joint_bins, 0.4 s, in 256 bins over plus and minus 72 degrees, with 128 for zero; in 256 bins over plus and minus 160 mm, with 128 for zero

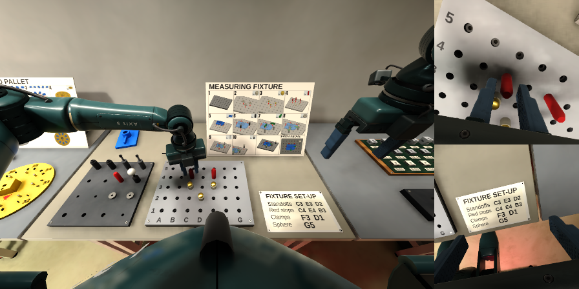R joints 112 75 -88 125 -71 106 -127, 332 -306 242, 0 0 -100, 0 -100 0, 110. L joints 95 31 -105 108 -90 77 -88, 412 92 64, 0 0 -100, 26 -97 0, 29. Torso joints 398. Base. Head 0 44. Camera 112 0 479, 72 0 -69, 0 -100 0

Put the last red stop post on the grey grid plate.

128 128 128 128 128 128 128 255 135 140 132 135 134 135 116 66 128 128 128 128 128 128
